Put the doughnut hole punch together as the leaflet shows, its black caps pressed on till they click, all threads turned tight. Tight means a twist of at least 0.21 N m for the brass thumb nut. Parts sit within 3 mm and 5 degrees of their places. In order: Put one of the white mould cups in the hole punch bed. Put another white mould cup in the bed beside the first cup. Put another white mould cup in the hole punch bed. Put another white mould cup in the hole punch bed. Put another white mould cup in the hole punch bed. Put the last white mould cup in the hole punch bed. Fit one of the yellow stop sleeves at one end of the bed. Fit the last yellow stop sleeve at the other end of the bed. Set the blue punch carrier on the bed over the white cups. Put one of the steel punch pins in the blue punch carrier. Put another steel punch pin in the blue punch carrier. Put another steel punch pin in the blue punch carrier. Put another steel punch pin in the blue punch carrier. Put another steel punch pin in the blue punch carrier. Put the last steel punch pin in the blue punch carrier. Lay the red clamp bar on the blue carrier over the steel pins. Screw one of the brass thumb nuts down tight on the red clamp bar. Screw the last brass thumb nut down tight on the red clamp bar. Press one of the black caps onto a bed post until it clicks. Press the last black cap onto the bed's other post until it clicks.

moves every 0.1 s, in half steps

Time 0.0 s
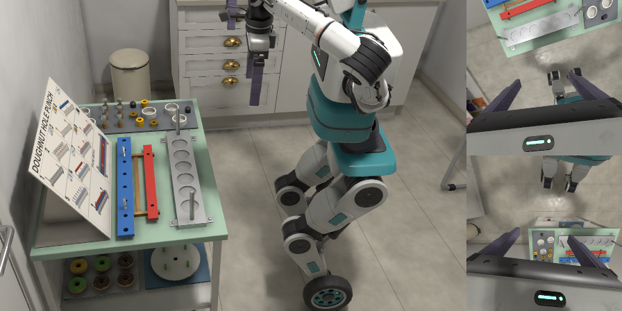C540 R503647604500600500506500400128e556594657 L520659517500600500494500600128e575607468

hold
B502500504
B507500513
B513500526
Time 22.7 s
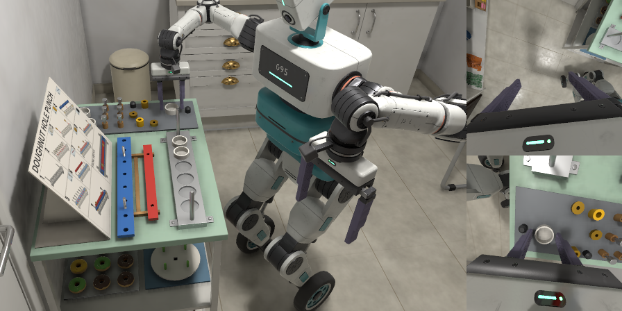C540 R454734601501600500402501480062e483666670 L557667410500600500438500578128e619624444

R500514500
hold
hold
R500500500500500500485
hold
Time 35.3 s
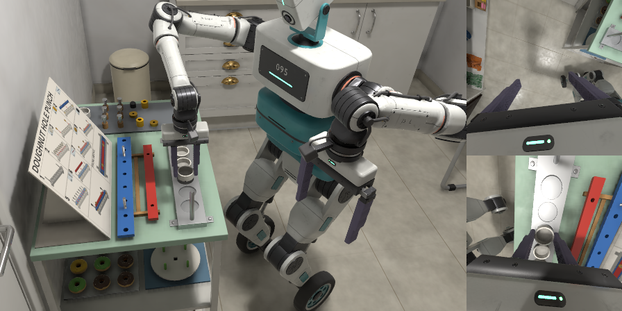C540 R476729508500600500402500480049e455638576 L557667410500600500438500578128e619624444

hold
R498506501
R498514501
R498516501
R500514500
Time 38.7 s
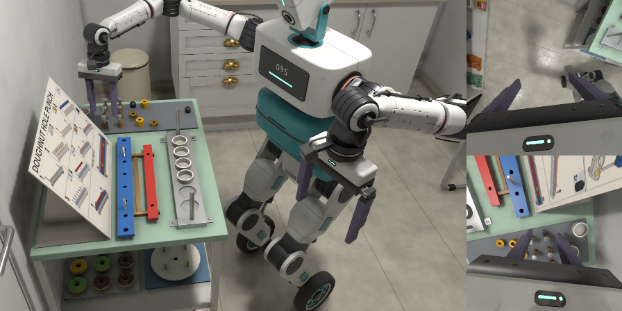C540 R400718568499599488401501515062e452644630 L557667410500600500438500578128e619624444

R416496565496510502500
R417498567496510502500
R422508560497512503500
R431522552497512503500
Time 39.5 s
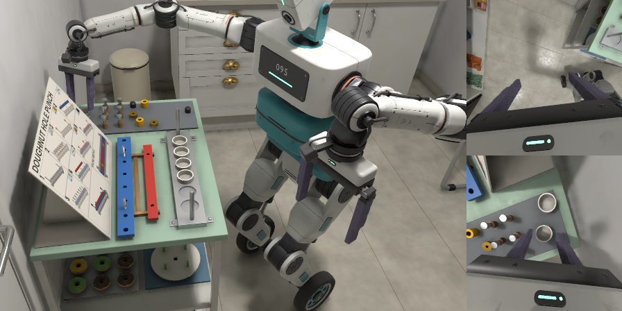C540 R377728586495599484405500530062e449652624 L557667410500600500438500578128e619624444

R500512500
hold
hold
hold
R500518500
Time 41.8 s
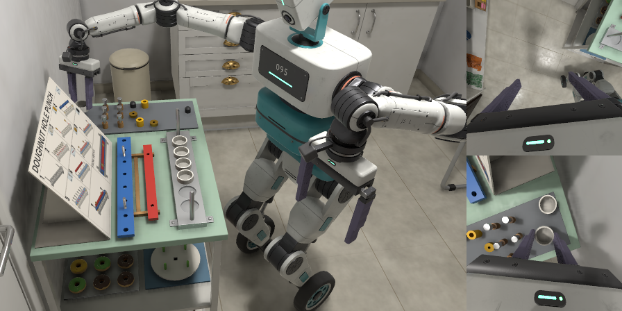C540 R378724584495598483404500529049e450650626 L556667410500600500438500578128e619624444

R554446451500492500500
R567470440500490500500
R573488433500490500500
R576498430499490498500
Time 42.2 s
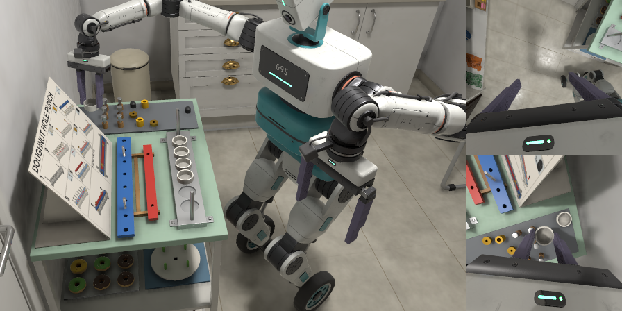C540 R392716571495598483403499522049e453645631 L557667410500600500438500578128e619624444

R576502432499490498500
R576502432499492498500
R576500430499492498500e498486486
R576500430499490498500e496482478
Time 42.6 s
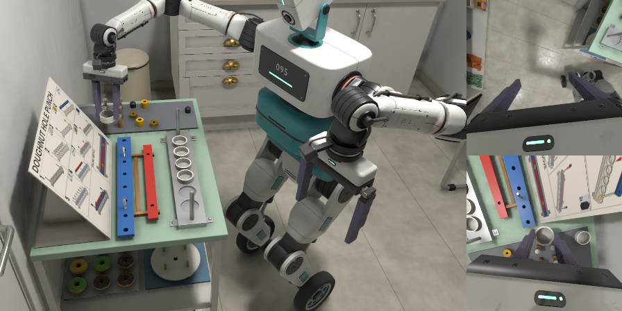C540 R409716556497598483401500516049e452643630 L557667410500600500438500578128e619624444

R576502430499490498500
R576502430500490500500
R576500432500490500500
R576500432499490498500
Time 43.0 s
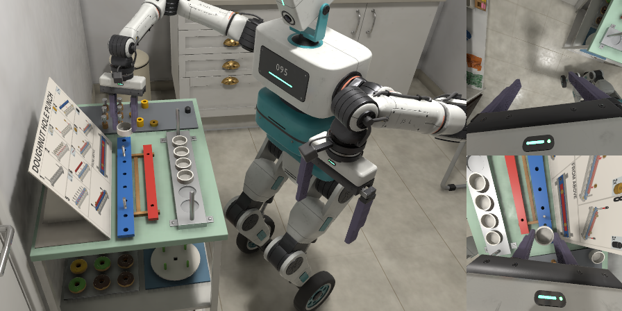C540 R426716540498599483400499508049e451640623 L557667410500600500438500578128e619624444

R575502432499490498500
R574502431499490498500e495482447
R576500430499490498500e498480439
R576500432500490500500e500484438
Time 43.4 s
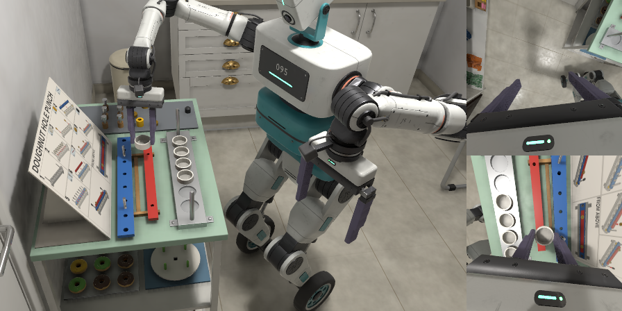C540 R443717525500599483400500500049e450637610 L557667410500600500438500578128e619624444

R576500432498490501500e503486435
R575502432498492501500
R575502432499492498500
R576500430499490498500
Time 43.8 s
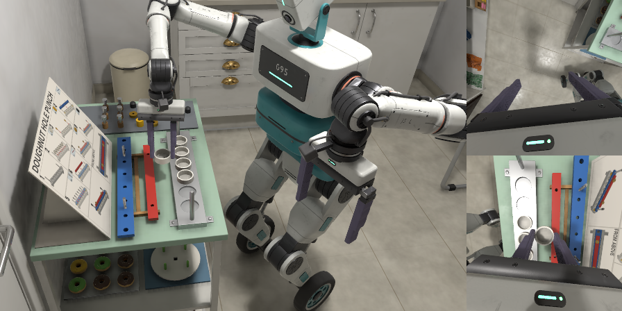C540 R460717510501599483400500493049e451634594 L557667410500600500438500578128e619624444

R574502431500490500500
R568512438500490500500
R557526447497490499500
R539536464497490499500
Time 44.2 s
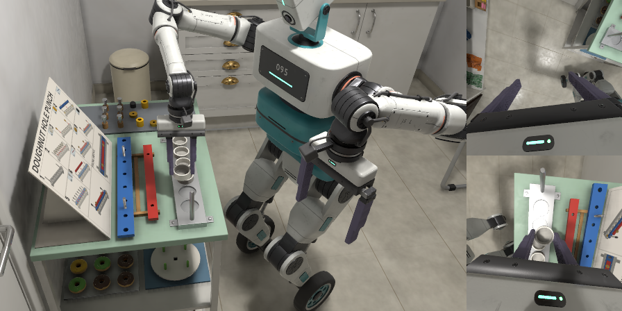C540 R476720496502599483401500486049e455635578 L557667410500600500438500578128e619624444

R522542481500492500500e505518473
R509536491500492500500e502512486
R503526497
R498516501498498501500
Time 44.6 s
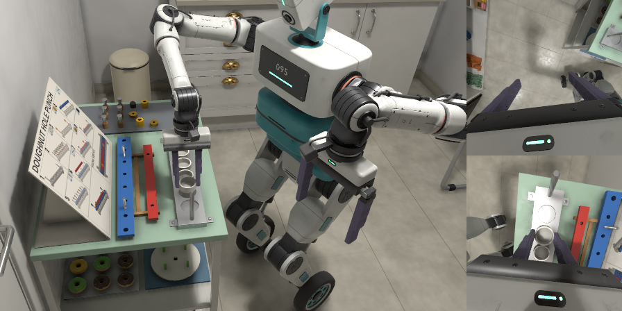C540 R479728493503599484402500480049e456639573 L557667410500600500438500578128e619624444

R500508500
R500504500
hold
hold
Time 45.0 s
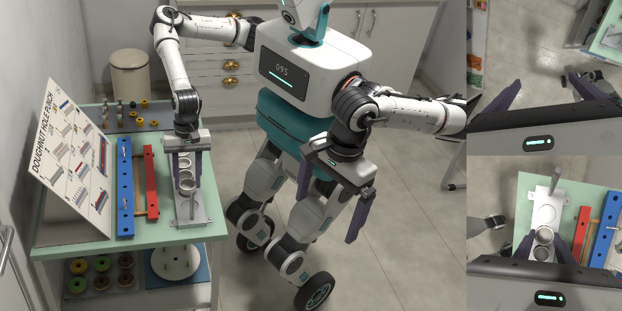C540 R479729493503598483402499480049e456639573 L557667410500600500438500578128e619624444

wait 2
R500508500
R500514500
R500516500
R498514501
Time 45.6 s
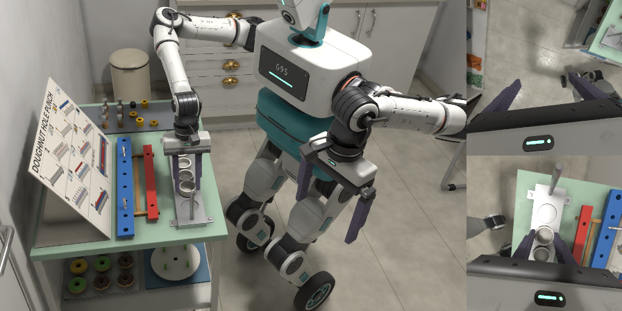C540 R479731493503598483402500480049e456640573 L557667410500600500438500578128e619624444

R500512500
R500508500
R500504500
R500502500
hold
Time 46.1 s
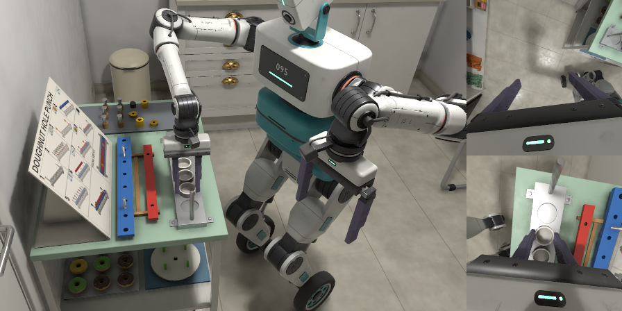C540 R479733493503598483402500480049e456641573 L557667410500600500438500578128e619624444

hold
R500502500500500500513
hold
hold
hold
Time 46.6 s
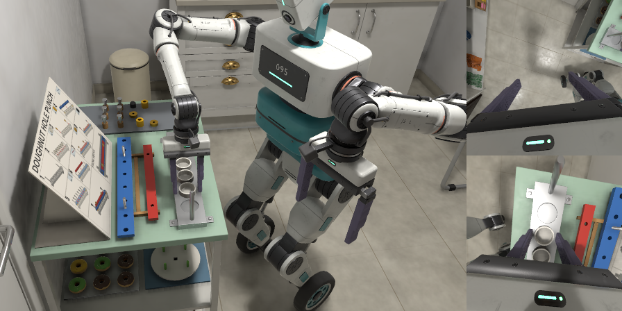C540 R478734493503598483402500480062e456642573 L557667410500600500438500578128e619624444

R500496500
R500490500
R494474507500502500500
R487448519499506498500
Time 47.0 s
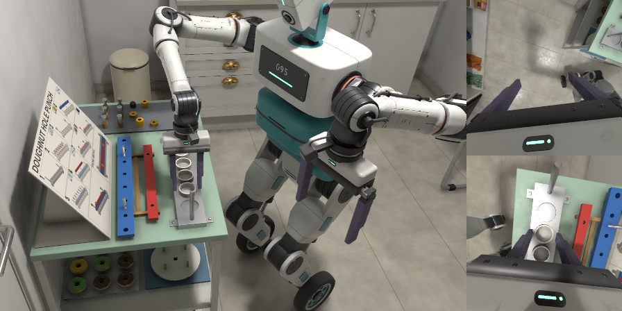C540 R478729495503598483402500481062e455640574 L557667410500600500438500578128e619624444

R470444540497508499500
R454462563497510499500
R441484578497512499500
R439496583497512499500e484496598
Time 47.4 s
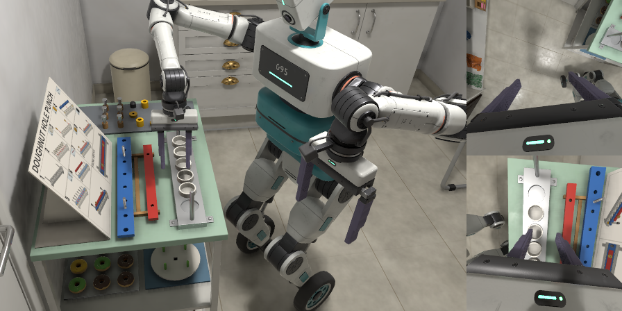C540 R467722509502598480401500489062e451636591 L557667410500600500438500578128e619624444

R440502585497512499500e491500599
R439502583498514501500
R437504584498514501500
R437502584498512501500
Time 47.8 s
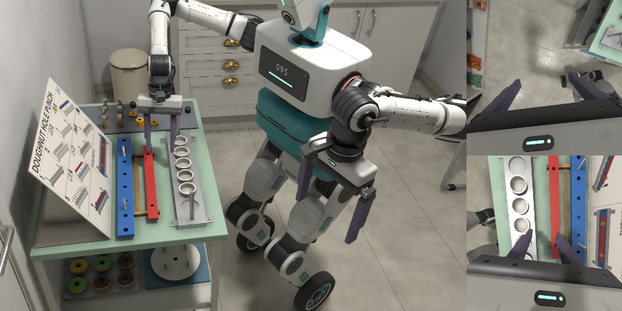C540 R453722528500597477400500500062e450638614 L557667410500600500438500578128e619624444

R439502583498512501500
R438502581497512499500
R432504578497512499500e523518578
R425504572498512501500
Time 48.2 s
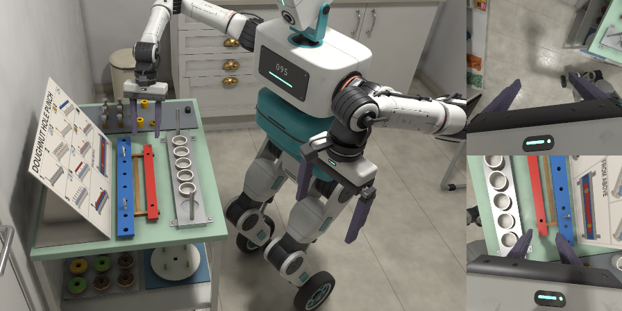C540 R438723546498597474400500509062e454643634 L557667410500600500438500578128e619624444

R418502562498514501500
R412502554498514501500
R405502542498512501500
R400502531498512501500
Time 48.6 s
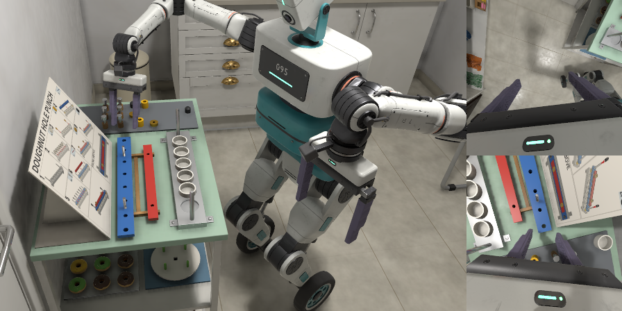C540 R418723557496596472402501519062e457647641 L557667410500600500438500578128e619624444

R398502523499514503500
R398502518497514503500
R397502517496512502500e481496458
R395502516496512502500
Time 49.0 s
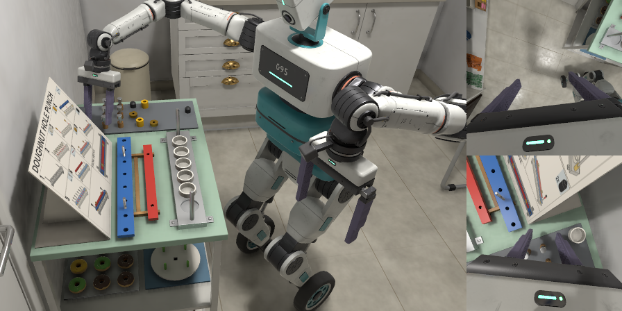C540 R395724561493595471404501528062e453648634 L557667410500600500438500578128e619624444

R397502517497514503500
R406502515497514503500
R418506514497514503500
R436512510497514503500
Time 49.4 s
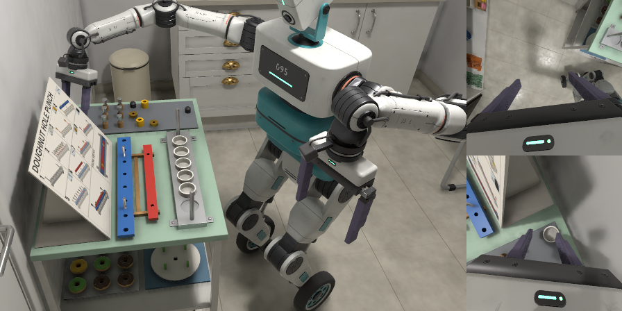C540 R375725564488594469407501538062e449650622 L557667410500600500438500578128e619624444

R457516507499512503500
R479518503499510503500
R493514499499506503500
R496506502
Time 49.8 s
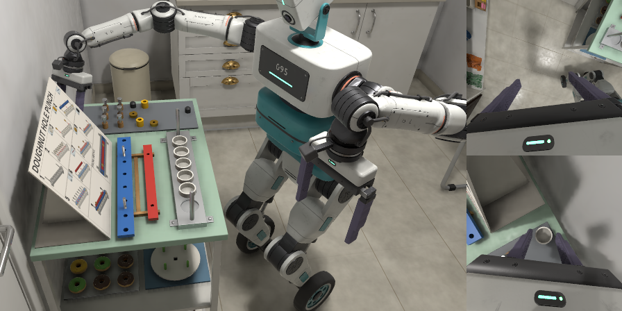C540 R371728565485594469410500543062e448653618 L557667410500600500438500578128e619624444

hold
hold
hold
R500518500
R500534500
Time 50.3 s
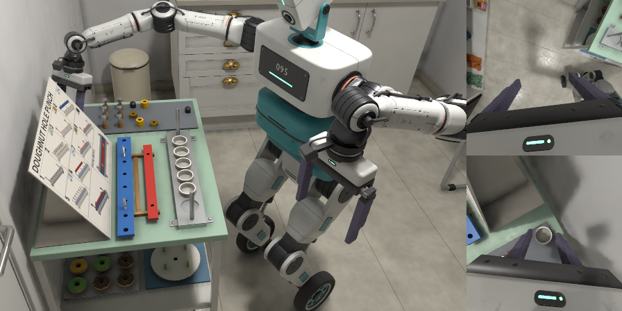C540 R371730565485594469410500543062e448654618 L557667410500600500438500578128e619624444

R499528498
R499512498
R500504500
R500502500
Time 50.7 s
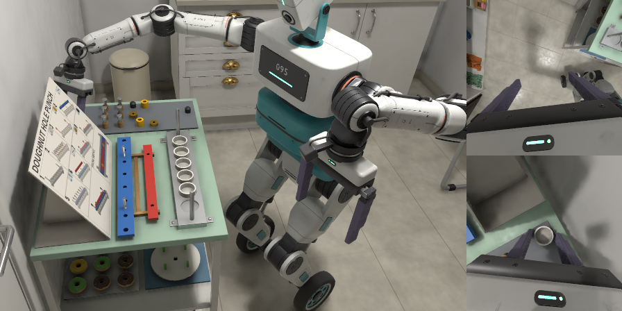C540 R371734565485594469410500543062e448656617 L557667410500600500438500578128e619624444

R500500500500500500485
hold
hold
R500500500
hold
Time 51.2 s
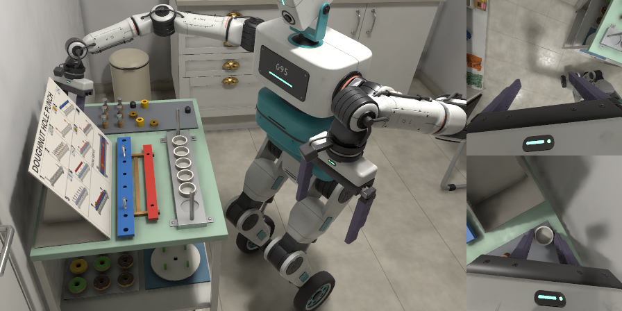C540 R371734565485594469410500543049e448656617 L557667410500600500438500578128e619624444

hold
hold
hold
R500488500
R502472499
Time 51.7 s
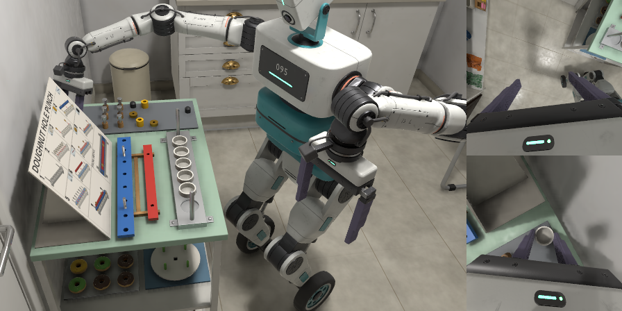C540 R371732565485594469410500543049e448656617 L556667410500600500438500578128e619624444

R509448500500498500500
R523430502500494500500
R552432502500490500500
R582448502500488500500
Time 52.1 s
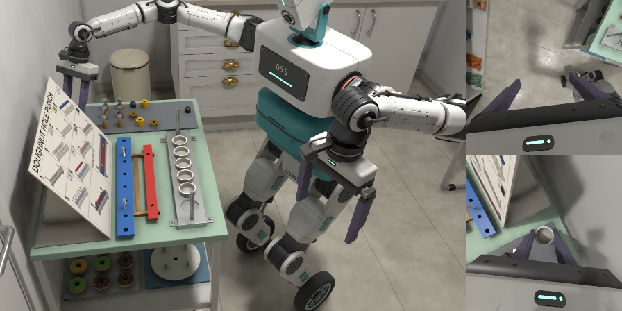C540 R380718565486594469408499538049e450649626 L557667410500600500438500578128e619624444

R599472500499488498500e533480582
R607494499499488498500e534492574
R610506489501488497500
R606506477501488497500
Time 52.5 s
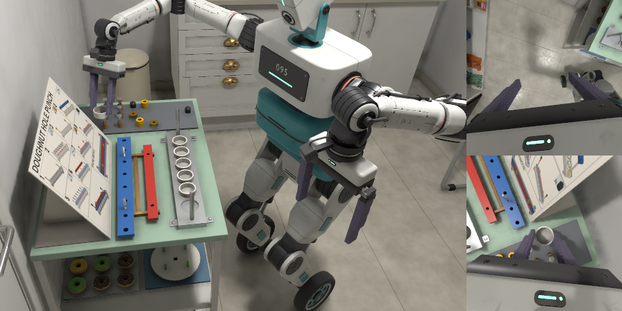C540 R403716563489594468405499530049e457647642 L557667410500600500438500578128e619624444

R601506462499488498500
R595506447499488498500
R583504433501488497500
R576504421501486497500e480476456
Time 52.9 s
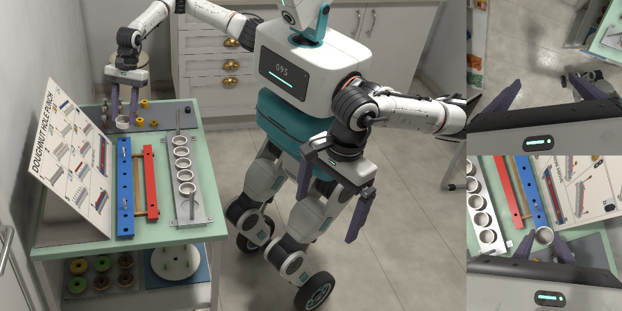C540 R423717551492594467402499521049e458647643 L557667410500600500438500578128e619624444

R571506416499486498500
R569502415499488498500
R569502415499488498500
R569504415500488500500
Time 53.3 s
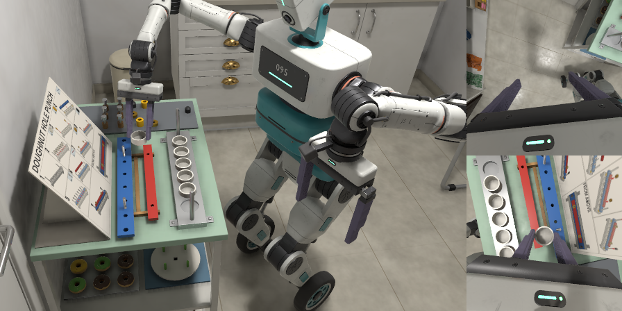C540 R439718532496594467401500512049e453642630 L557667410500600500438500578128e619624444

R569504415498488501500e484478422
R567504416497488499500e488478417
R567502416497488499500
R567502416500488500500
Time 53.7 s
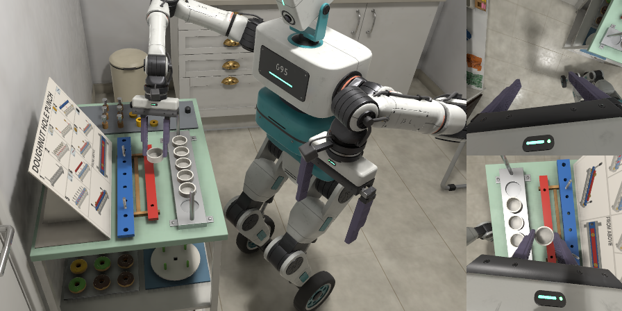C540 R454719513499594466400500502049e450637611 L557667410500600500438500578128e619624444

R567502416500488500500
R567502416497488499500
R567504416497488499500e513494410
R567504416500488500500
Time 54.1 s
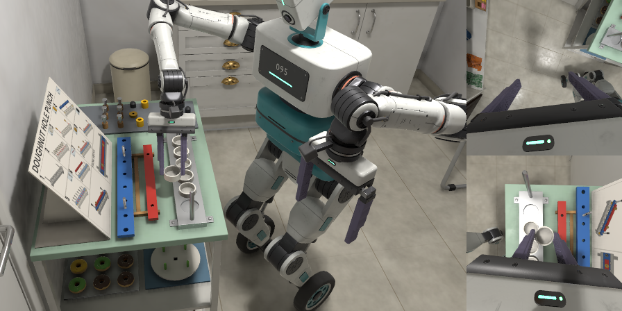C540 R469720494502594466400500493049e451636590 L557667410500600500438500578128e619624444

R563504422500488500500
R556508430498490501500
R542520448498490501500
R529532467497488499500
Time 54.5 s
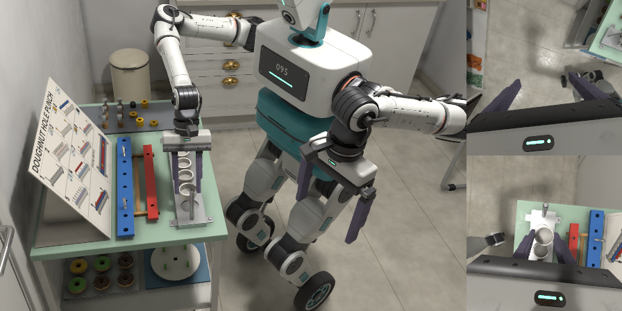C540 R481723480505594467401500484049e456638573 L557667410500600500438500578128e619624444

R512530483497490499500
R503524497500492500500
R502516499
R500510500
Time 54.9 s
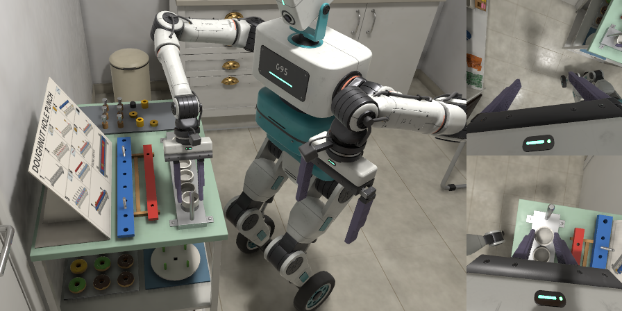C540 R482728479507594467402500480049e457642570 L557667410500600500438500578128e619624444

hold
R498502501
hold
R500500500
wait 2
R500506500
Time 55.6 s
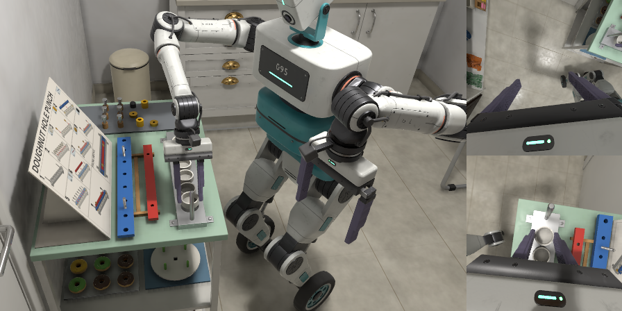C540 R482729479507594467402500480049e457642570 L557667410500600500438500578128e619624444

R500514500
R500516500
R500514500
R500512500
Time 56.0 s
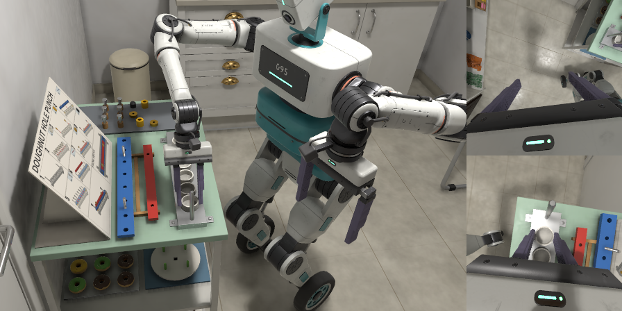C540 R482732479507594467402500480049e456644570 L557667410500600500438500578128e619624444

R500508500
R500504500
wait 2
R500500500500500500513
hold
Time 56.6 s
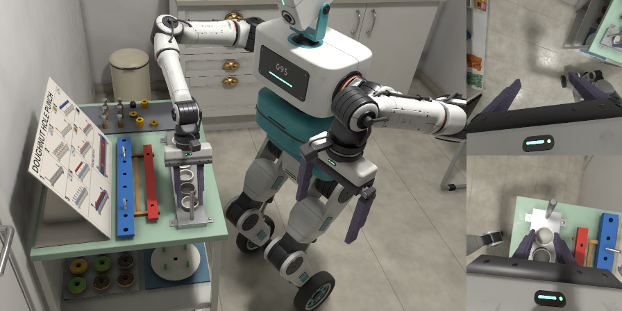C540 R482733479507594467402500480049e456645569 L557667410500600500438500578128e619624444

hold
hold
hold
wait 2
R500494500
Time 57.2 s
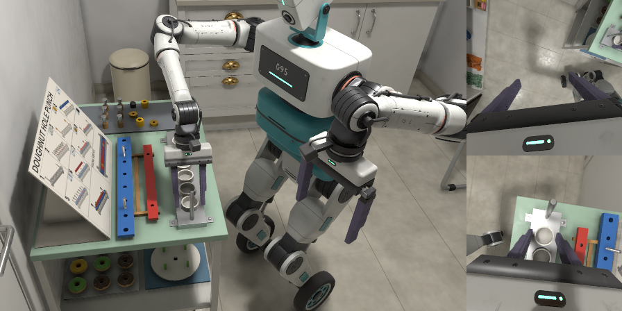C540 R482733479507594467402500480062e456645569 L557667410500600500438500578128e619624444

R498484501500500500476
R493462514502496499500
R486444531504492500500
R471454557505490502500
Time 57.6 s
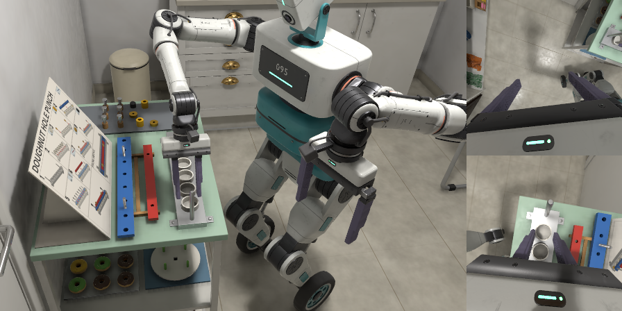C540 R480725482508595468403500477038e455641574 L557667410500600500438500578128e619624444

R459474578508488503500e481478568
R453492588510488502500e481488573
R453500590510488502500e482498575
R454504592508488503500e484504576
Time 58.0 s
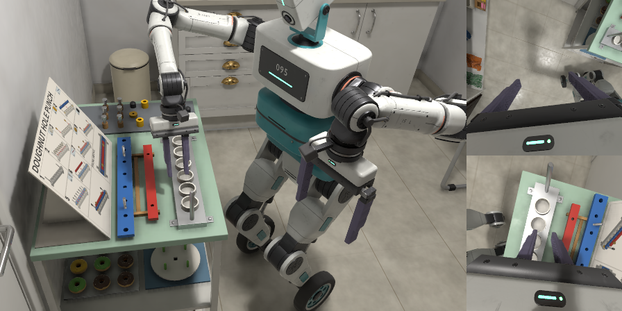C540 R470722501508596474405500468038e451638590 L557667410500600500438500578128e619624444

R452506593508488503500e489504576
R452506591510488502500e493504576
R453504590510488502500e498506572
R453504590508488503500e501508574
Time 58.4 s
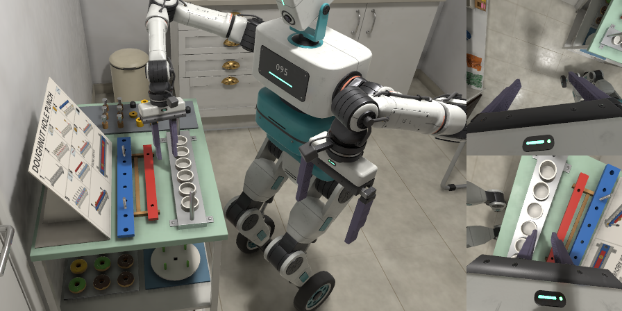C540 R459723521508598481409500459038e449640608 L557667410500600500438500578128e619624444

R452504591508490503500e505508573
R452504591509490505500
R451504589509488505500
R453504588508488503500
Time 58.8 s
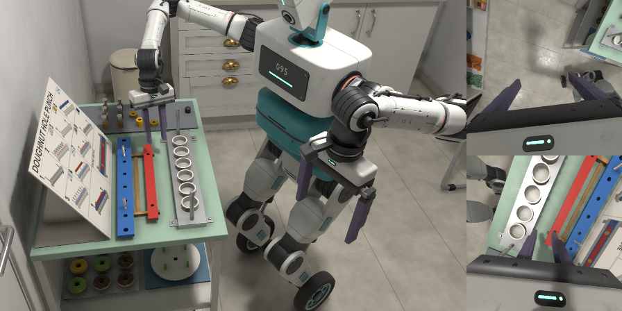C540 R448723542507599487413500451038e451642624 L557667410500600500438500578128e619624444

R452504591508488503500
R452504591509488505500
R451504589509488505500e522508552
R454502585509488505500
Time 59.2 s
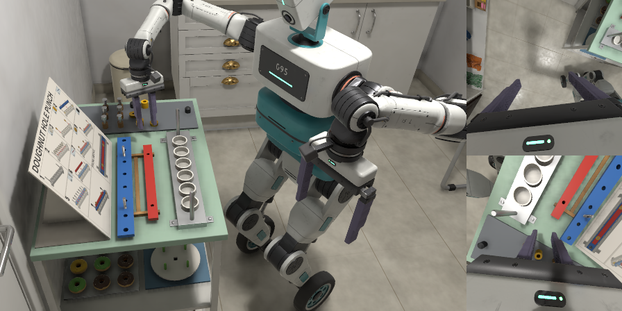C540 R437724562505600492418500443038e455646638 L557667410500600500438500578128e619624444

R458502577507488506500
R467510562507490506500
R474516545507490506500
R486518526507490506500
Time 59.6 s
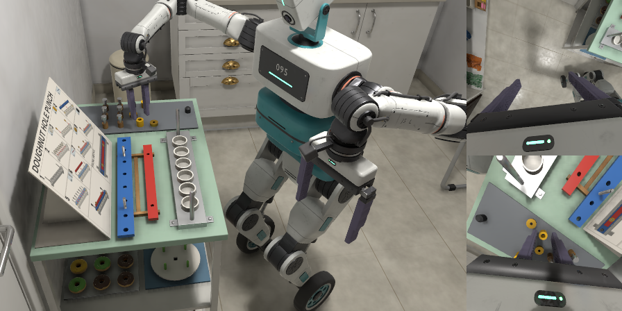C540 R430726576502600497423500436038e459649646 L557667410500600500438500578128e619624444

R494518511506492504500
R499512503
hold
hold
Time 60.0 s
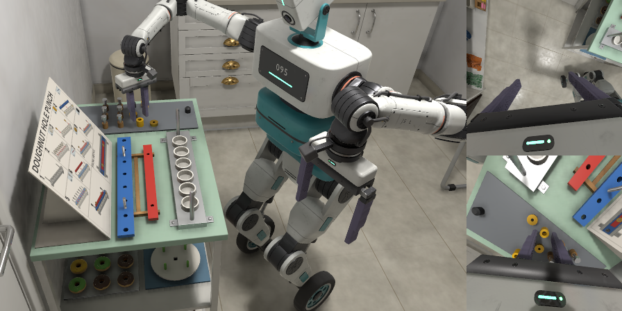C540 R429729577500600500425500434038e459649645 L557667410500600500438500578128e619624444

R500522500
R500544500
R499536498
R499516498
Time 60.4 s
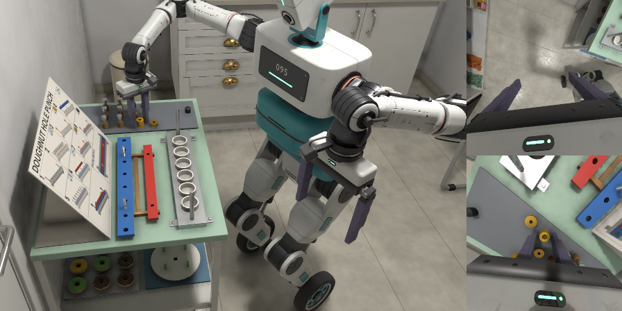C540 R429735577500600500425500434038e458651644 L556667410500600500438500578128e619624444

hold
hold
R500500500500500500485
hold
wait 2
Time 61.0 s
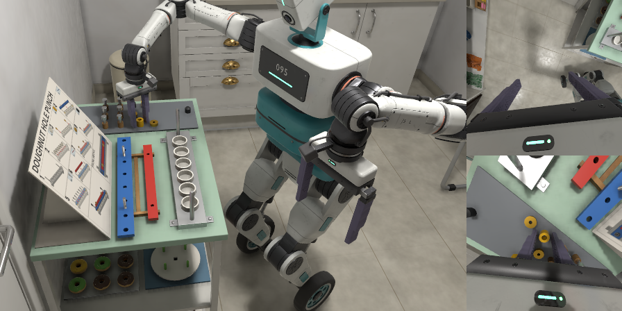C540 R429736577500600500425500434038e458651644 L557667410500600500438500578128e619624444

hold
hold
hold
hold
R500488500
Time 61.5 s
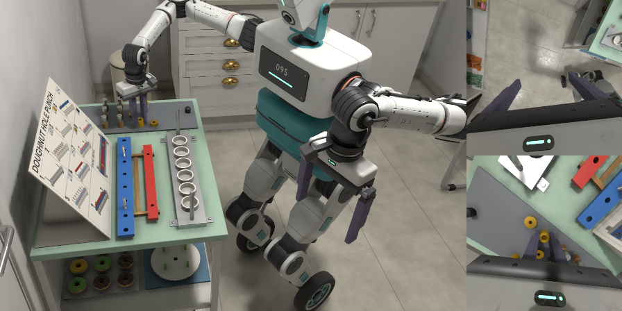C540 R429736577500600500425500434024e458651644 L557667410500600500438500578128e619624444

R502472499
R511448495500508500500e505486506
R524428491500516500500e508478507
R544422482500520500500
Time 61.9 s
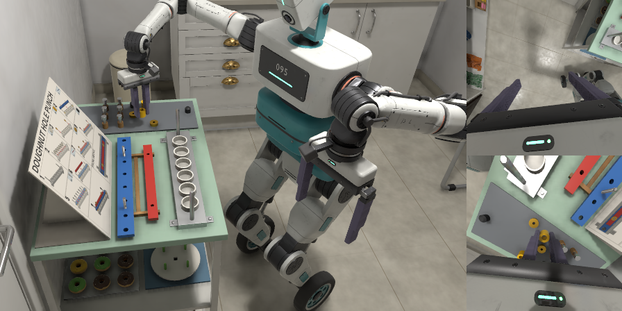C540 R433723576500600500420500440024e459648646 L557667410500600500438500578128e619624444

R567426473500524500500
R580434468500526500500
R583442466501526497500
R582448467501524497500
